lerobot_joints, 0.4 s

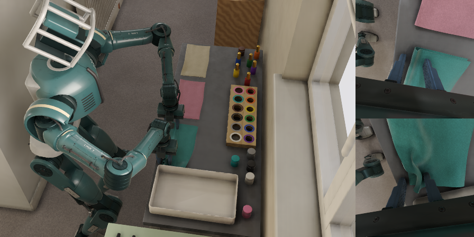R joints 87 30 -105 107 -100 74 -11, 419 -89 14, 5 0 -100, 100 0 5, 34. L joints 85 33 -102 108 78 -77 -13, 418 104 14, 6 1 -100, 100 0 6, 34. Torso joints 364. Base. Camera 632 -1071 1399, -11 66 -75, 99 16 0
{"right_j1.pos": 87.4, "right_j2.pos": 30.2, "right_j3.pos": -105.2, "right_j4.pos": 106.8, "right_j5.pos": -100.2, "right_j6.pos": 74.1, "right_j7.pos": -11.2, "right_grip.pos": 31, "left_j1.pos": 84.5, "left_j2.pos": 33.0, "left_j3.pos": -101.8, "left_j4.pos": 107.9, "left_j5.pos": 77.7, "left_j6.pos": -77.2, "left_j7.pos": -12.7, "left_grip.pos": 31, "t1.pos": 364.1, "forward.pos": 0.0, "left.pos": 0.0, "turn_left.pos": 0.0}

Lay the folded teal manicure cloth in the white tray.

{"right_j1.pos": 87.2, "right_j2.pos": 30.1, "right_j3.pos": -105.3, "right_j4.pos": 106.6, "right_j5.pos": -100.6, "right_j6.pos": 73.9, "right_j7.pos": -11.1, "right_grip.pos": 0, "left_j1.pos": 84.3, "left_j2.pos": 33.0, "left_j3.pos": -102.0, "left_j4.pos": 107.8, "left_j5.pos": 77.4, "left_j6.pos": -76.9, "left_j7.pos": -12.7, "left_grip.pos": 0, "t1.pos": 363.5, "forward.pos": 0.0, "left.pos": 0.1, "turn_left.pos": 0.0}
